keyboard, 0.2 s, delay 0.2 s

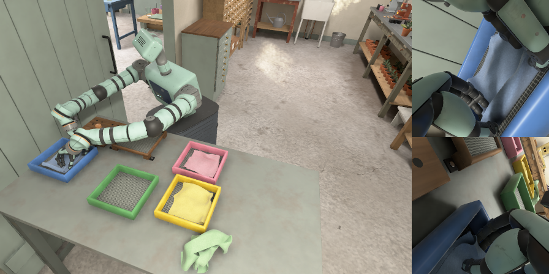R -569 819 857, -18 95 -27, 94 8 -34, 22, tips 12 22 105, 18 57 105, 4 56 105. L -600 819 765, -18 95 -26, 94 8 -33, 22, tips 12 -22 105, 18 -57 105, 4 -57 106. Base. Camera 858, 3 63 77, 100 -4 0

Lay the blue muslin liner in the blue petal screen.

R> d2 r6 s1 L> d2 r5 x1
